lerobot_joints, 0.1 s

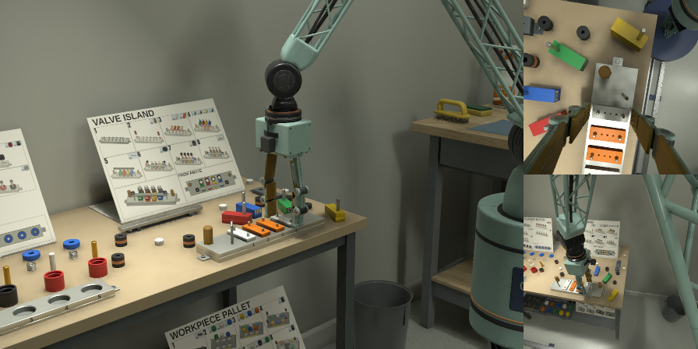R joints 74 29 118 0 33 142, 206 -626 51, 0 0 -100, 59 81 0, 86. Torso joints 21. Base. Camera 1758 -305 621, -93 -23 -28, -23 97 -2
{"j1.pos": 74.2, "j2.pos": 28.8, "j3.pos": 117.7, "j4.pos": -0.1, "j5.pos": 33.4, "j6.pos": 141.8, "grip.pos": 49, "t1.pos": 21.1, "forward.pos": 0.0, "left.pos": 0.0, "turn_left.pos": 0.0}

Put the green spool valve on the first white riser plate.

{"j1.pos": 74.3, "j2.pos": 27.5, "j3.pos": 117.1, "j4.pos": -0.1, "j5.pos": 35.3, "j6.pos": 141.7, "grip.pos": 49, "t1.pos": 21.2, "forward.pos": 0.0, "left.pos": 0.0, "turn_left.pos": 0.0}
